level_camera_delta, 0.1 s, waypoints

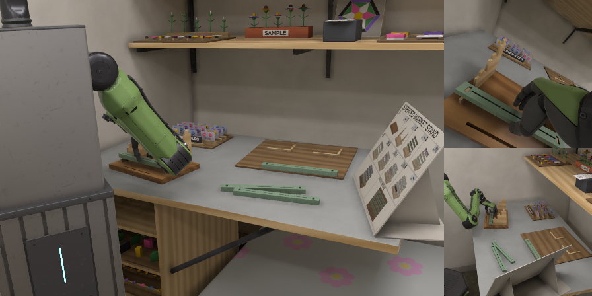R -302 497 1519, -3 100 5, 65 -2 76, 33, tips 14 23 124, 23 71 125, 7 70 126, -10 40 66. Base. Camera 559, -1 30 95, 100 3 0

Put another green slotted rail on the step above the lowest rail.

R501479500500499502499t500500500i500500500m500500500r500500499
